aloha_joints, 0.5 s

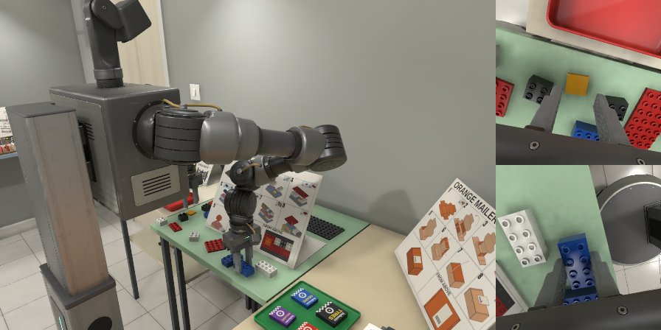R joints 79 20 -126 133 -66 -34 114, 285 -189 30, 0 0 -100, -100 8 0, 31. L joints 89 35 -125 117 -57 -16 79, 411 260 49, 0 0 -100, 100 3 0, 41. Torso joints 780. Base. Camera -299 -843 652, 65 69 -33, 72 -70 -4
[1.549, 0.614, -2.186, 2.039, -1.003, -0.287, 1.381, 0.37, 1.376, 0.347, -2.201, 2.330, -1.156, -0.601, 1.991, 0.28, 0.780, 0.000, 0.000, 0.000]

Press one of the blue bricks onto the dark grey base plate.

[1.550, 0.614, -2.186, 2.040, -1.003, -0.288, 1.382, 0.37, 1.707, 0.345, -2.040, 2.476, -1.201, -0.243, 1.928, 0.01, 0.780, 0.000, 0.000, 0.000]
